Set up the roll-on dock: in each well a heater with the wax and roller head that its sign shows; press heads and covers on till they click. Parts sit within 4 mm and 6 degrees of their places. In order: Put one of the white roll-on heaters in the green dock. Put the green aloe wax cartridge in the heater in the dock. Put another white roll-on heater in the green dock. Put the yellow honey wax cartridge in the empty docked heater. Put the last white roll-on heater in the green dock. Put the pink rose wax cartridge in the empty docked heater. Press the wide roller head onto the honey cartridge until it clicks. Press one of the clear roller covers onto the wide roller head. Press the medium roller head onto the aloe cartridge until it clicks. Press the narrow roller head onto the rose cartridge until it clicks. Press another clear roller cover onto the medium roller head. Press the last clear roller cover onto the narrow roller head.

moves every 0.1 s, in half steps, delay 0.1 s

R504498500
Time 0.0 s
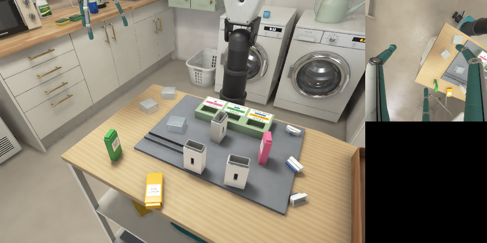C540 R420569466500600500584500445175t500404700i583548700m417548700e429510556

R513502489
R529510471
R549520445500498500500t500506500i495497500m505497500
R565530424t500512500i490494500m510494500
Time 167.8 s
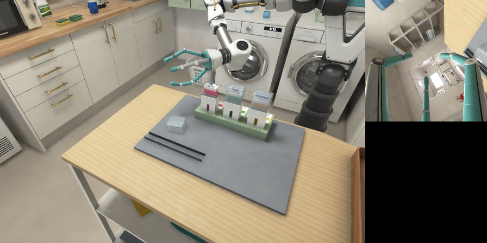C540 R481602438405514473530537412085t500450699i542525699m458525699e539566542

R411522510440554455500
R423524509440554457500
R434526508438556458500
R444528507438556460500
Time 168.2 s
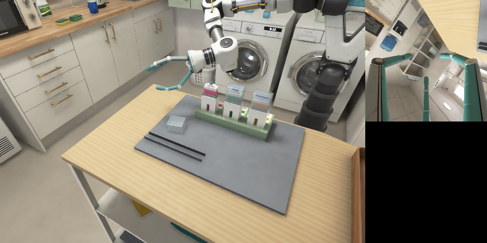C540 R466608441406533495505499400085t500450699i542525699m458525699e536571534

R456530502438558462500
R468530499440558461500
R479532492442560461500
R491532487442562461500e490520439
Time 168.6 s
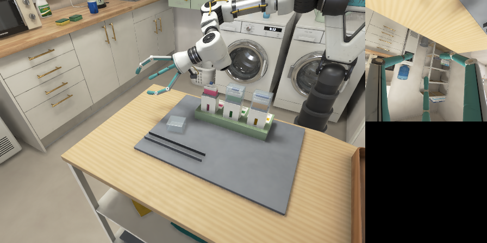C540 R460615442417554510468468411085t500450699i542525699m458525699e534575524

R502532478444562461500
R511530471446564461500
R523528464448564461500
R532526457450566458500
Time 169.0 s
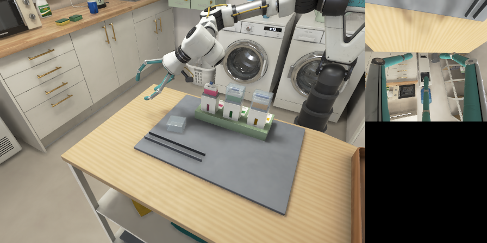C540 R462622438437576517431456443085t500450699i542525699m458525699e533579513

R544522450452566456500
R555518441456566456500
R564512436458564454500e505514425
R572510431462562453500e502502432
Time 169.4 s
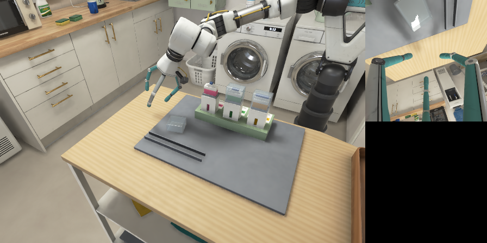C540 R470627430461591514409464480085t500450699i542525699m458525699e533582504

R572506433468558455500e497482450
R571508439474552458500e495476462
R561514448479542464500e498486474
R549526463485530473500
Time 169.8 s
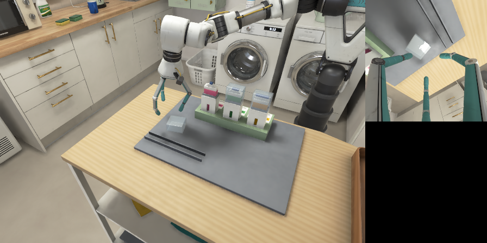C540 R485630417492600504402491519085t500450699i542525699m458525699e533580493

R532528479490518483500
R519520488
hold
hold
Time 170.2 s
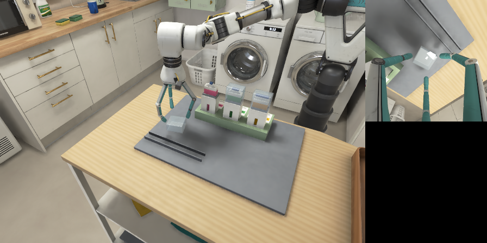C540 R489634414500600500404500527085t500450699i542525699m458525699e534582492

R502498502
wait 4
R504496502
hold
hold
hold
R504518502
R504538502
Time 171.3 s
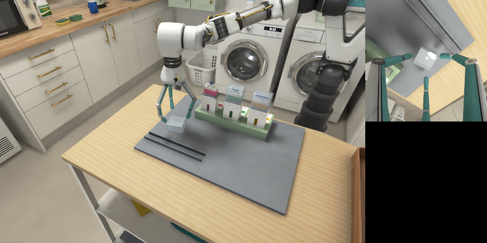C540 R489634414500600500404500527085t500450699i542525699m458525699e534582493

R506552501
R506548499
R506540501
R504528502500500500500
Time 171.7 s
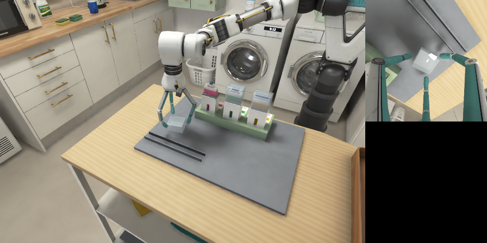C540 R490642414500600500404500527085t500450699i542525699m458525699e535585493

R504516502
hold
hold
Rt500503500i498498500m502498500
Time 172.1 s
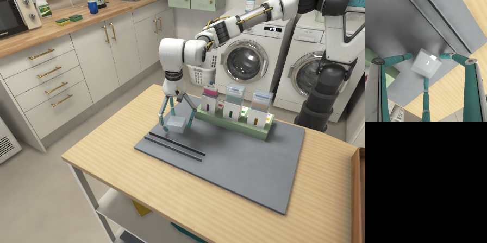C540 R490646414500600500404500527085t500450699i542525699m458525699e535586493

Rt500508500i493495500m507496500
Rt500512500i490494500m510494500
Rt500506500
Rt500513498i483490497m517490497
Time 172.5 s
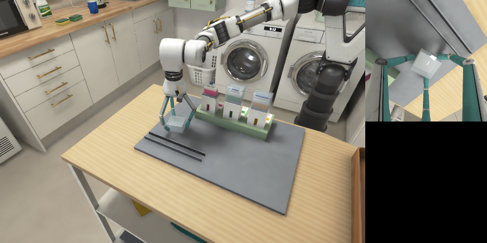C540 R490646414500600500404500527069t500460699i536520699m464520699e535586493

Rt500519495i473485493m527485493
Rt500521495i471485492m529485492
hold
Rt500517497
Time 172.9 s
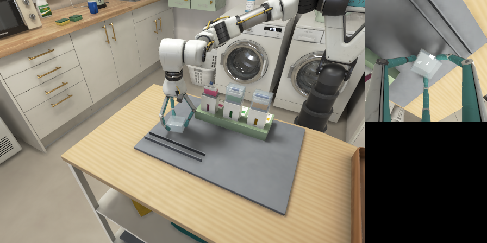C540 R490646414500600500404500527064t500463698i534519699m465519699e535586493

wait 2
R495474507500498504500
R483452516503494510500
R459442534506484524500
R434448550511474535500
R408456567519462548500
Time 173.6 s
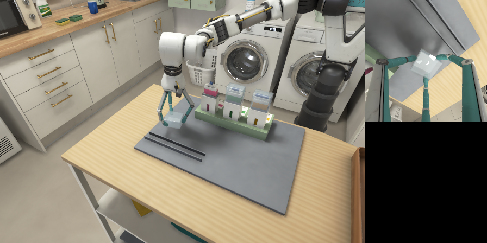C540 R485639417492600502403492522064t500463698i534519699m465519699e534583497

R393456576525454558500e490470563
R391452580532448561500
R397442578536444563500
R412434568540442561500i471486492m529486492
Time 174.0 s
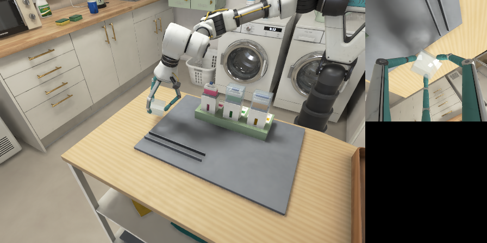C540 R465632430460591509409460493064t500463698i534519699m465519699e532578508

R425428559546442558500
R440422550549444556500
R452420541553444553500
R467418531555444551500
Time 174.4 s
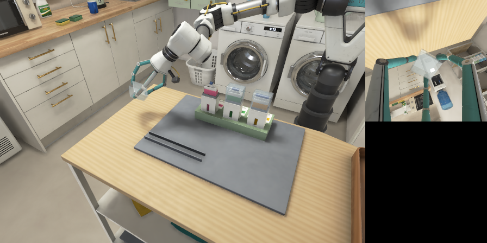C540 R450619440429569511435441453064t500463698i534519699m466520699e533574519

R480420522557446549500
R495422513559448549500
R509424505561448547500
R522428498565450546500
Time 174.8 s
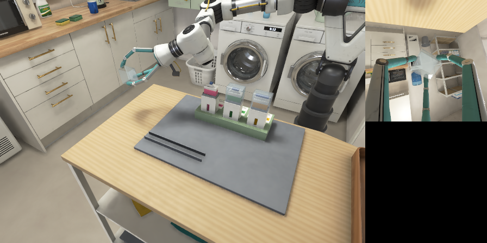C540 R444604443410543504471449419064t500463698i534519699m466520699e534570529

R531432493565452546500
R543440488567452546500
R553446483567454546500i470487492m530487492
R567454482569454546500
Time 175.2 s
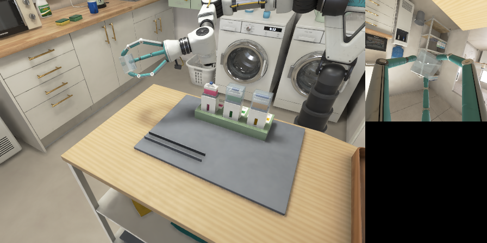C540 R449592441403519489507481402064t500463698i535519699m466520699e537565538

R576460479569456546500
R586470476569458546500
R594476475569458548500
R602486476567458548500
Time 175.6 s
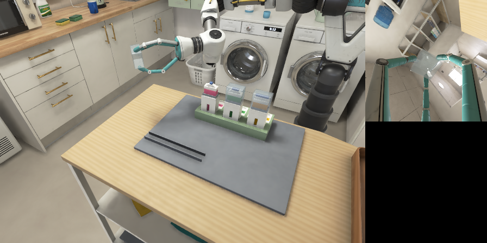C540 R461585436405502469531525408064t500464698i534520699m466520699e540560547

R611492480567458550500
R619502483567458550500
R627506484567458552500
R634514490565460552500
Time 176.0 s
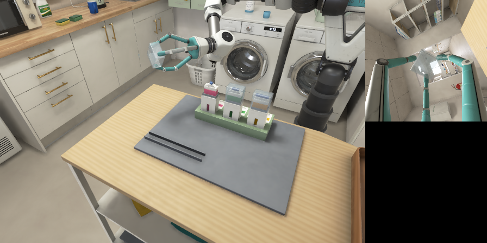C540 R480583431416494446537567435064t500464698i534520699m466520699e544554554

R638520493563460552500e530454545
R639524499561460553500e534456545
R637528505557460551500e534452539
R625530510549464548500e529456531
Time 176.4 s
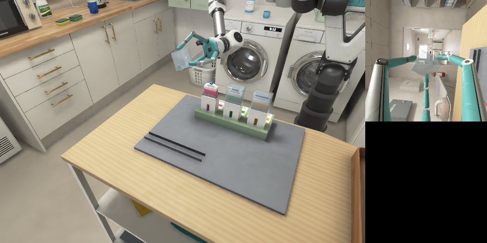C540 R503587429433495426523593472064t500464698i534520699m466520699e549547561

R610534512540468540500
R581540509529476529500
R555540507520484520500t500516497i469487492m531487492
R532530503511490511500
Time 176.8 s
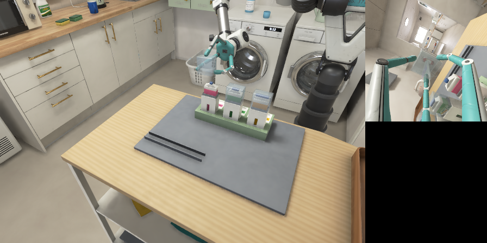C540 R521594430447499415504600497064t500464698i534520699m466520699e551542563

hold
hold
hold
R502498500
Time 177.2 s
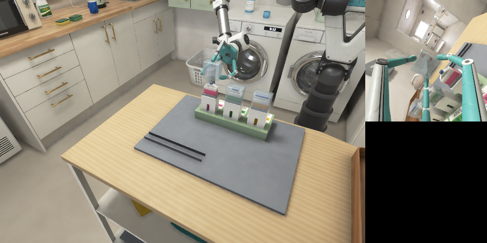C540 R524597430450501413501600500064t500464698i534520699m466520699e551543563

hold
hold
hold
R504498498i468488492m531488492
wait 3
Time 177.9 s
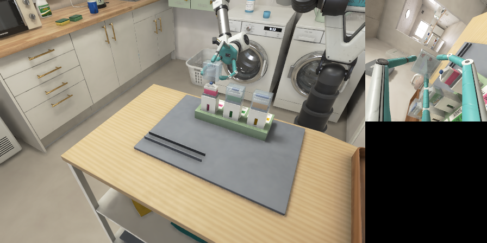C540 R524597430450501413501600500064t500464698i534520699m466520699e551543563

hold
R504514500
R502534500502500500500
R502548500
R502552502
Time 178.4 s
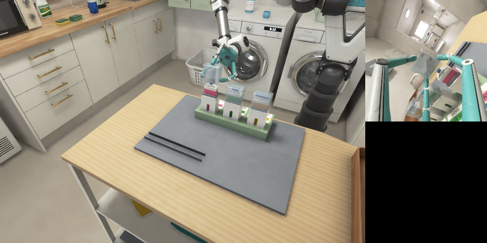C540 R524602430450501413501600501064t500464698i534520699m466520699e549545561

R504550502t500514498
R504544502502500500500
R502534500
R502524500
